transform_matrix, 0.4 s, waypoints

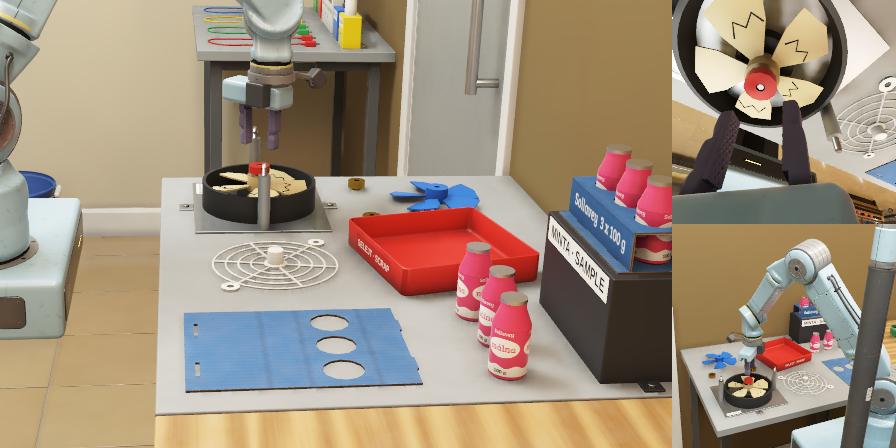R 462 235 112, 0 -1 -100, 75 -66 0, 39. Base. Camera 319 -1387 572, 14 93 -34, 99 -14 4
matrix: 0.662 0.749 -0.005 0.462 0.749 -0.662 -0.005 0.235 -0.007 0.000 -1.000 0.112; gripper: 0.039
base: 0.000 0.000 0.000

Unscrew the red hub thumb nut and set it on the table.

matrix: 0.704 0.711 -0.006 0.461 0.711 -0.704 0.000 0.241 -0.004 -0.004 -1.000 0.070
